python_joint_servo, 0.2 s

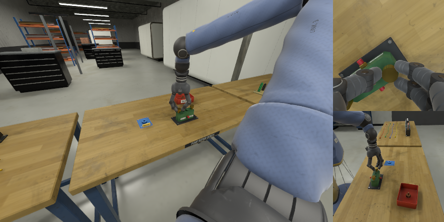R joints 3 131 -10 122 -62 29 95, 503 -606 102, 1 -1 -100, 86 52 0, 19, tips 0 -22 177, 15 19 178, -15 20 179. Torso joints 540. Camera 115 -73 479, 59 -62 -52, -73 -69 0
arm.servo_j([0.049, 2.279, -0.166, 2.135, -1.076, 0.512, 1.651])
arm.gripper.move(0.019)
arm.move_thumb(0.000, -0.022, 0.177)
arm.move_index(0.015, 0.019, 0.178)
arm.move_middle(-0.015, 0.020, 0.179)
torso.move(0.540)

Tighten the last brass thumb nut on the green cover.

arm.servo_j([0.049, 2.264, -0.153, 2.134, -1.099, 0.509, 1.830])
arm.gripper.move(0.001)
arm.move_thumb(0.000, -0.001, 0.168)
arm.move_index(0.015, 0.004, 0.172)
arm.move_middle(-0.015, 0.002, 0.171)
